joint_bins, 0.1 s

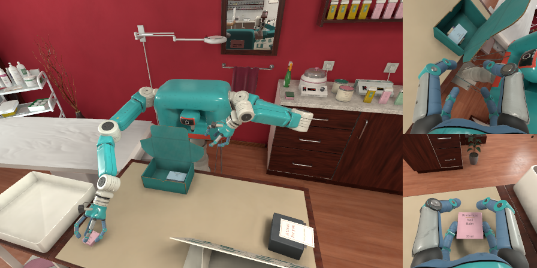R joints 75 34 -82 52 -145 43 31, 761 -279 47, 78 -17 -60, -57 -60 -57, 59, tips 0 -30 122, 25 0 121, 0 42 124, -41 0 123. L joints 62 74 -34 130 -59 72 -26, 322 160 250, -8 -62 -78, -9 -78 62, 66, tips 0 40 123, 39 0 123, 0 -39 123, -40 0 123. Torso joints 395. Base. Camera 1110 281 817, -81 -18 -56, -19 98 -4

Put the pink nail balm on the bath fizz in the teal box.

128 128 128 128 128 128 128 100 128 128 128 128 128 128 128 127 128 129 128 128 128 128 128 128 128 128 128 134 128 128 128 128 128 128 128 128 128 128 128 128 128 128 128 128
